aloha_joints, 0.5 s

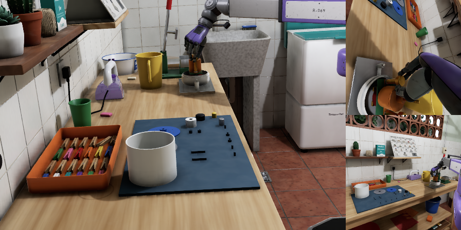R joints 73 90 211 34 -80 -104, 356 -666 145, 3 -29 -96, 93 37 -8, 21, tips 15 29 122, 24 65 123, 6 64 123, -8 31 77, -18 32 68. Torso joints 687. Base. Camera 1371 894 513, -47 -82 -32, -86 51 -6
[1.274, 1.576, 0.211, 0.601, -1.393, -1.810, 0.22, 0.015, 0.029, 0.122, 0.024, 0.065, 0.123, 0.006, 0.064, 0.123, -0.008, 0.031, 0.077, -0.018, 0.032, 0.068, 0.687, 0.000, 0.000, 0.000]

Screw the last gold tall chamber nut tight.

[1.249, 1.573, 0.180, 0.512, -1.188, -1.467, 0.02, 0.017, 0.049, 0.115, 0.022, 0.053, 0.120, 0.006, 0.054, 0.119, -0.008, 0.030, 0.074, -0.017, 0.031, 0.067, 0.687, 0.000, 0.000, 0.000]
